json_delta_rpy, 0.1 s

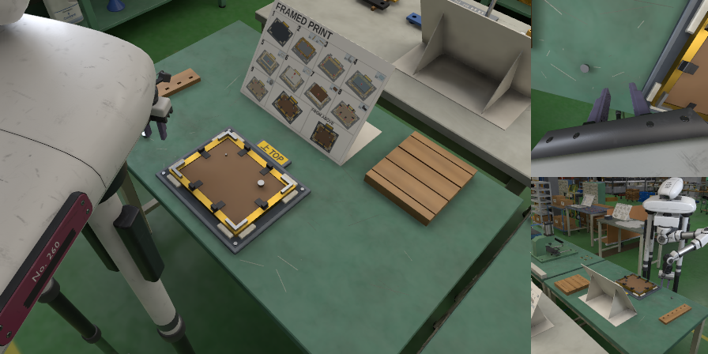R 567 68 74, 0 -1 -100, 3 -100 1, 34. Base. Camera -121 -432 931, 58 16 -80, 28 -96 1

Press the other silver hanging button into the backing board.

{"arm": {"position": {"x": 0.0, "y": 11.7, "z": -8.9}, "rotation": {"roll": 0.3, "pitch": 0.1, "yaw": 2.9}}}
